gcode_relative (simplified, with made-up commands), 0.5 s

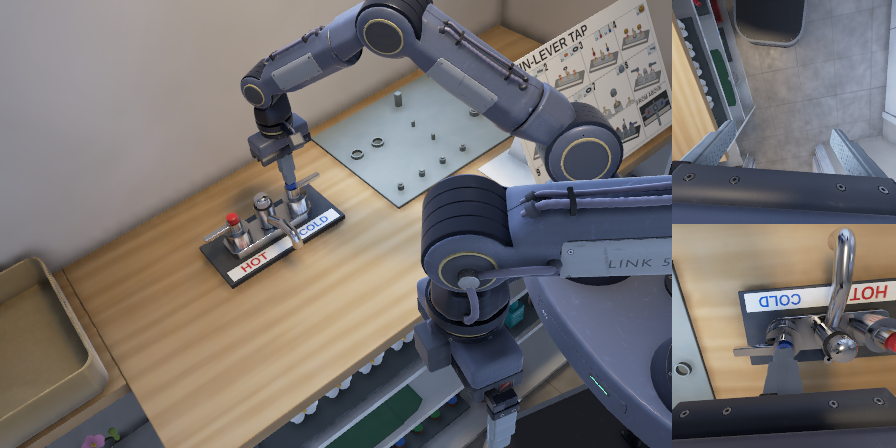R 446 -573 118, 0 0 -100, 96 28 0, 0. L 427 127 382, 0 0 -100, 0 100 0, 110. Base. Camera 591 428 974, -15 -69 -71, -93 35 -14

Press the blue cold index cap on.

T1 G91 G1 X-0.6 Y0.3 Z-8.7
T2 G91 G1 X0.0 Y1.0 Z-0.1
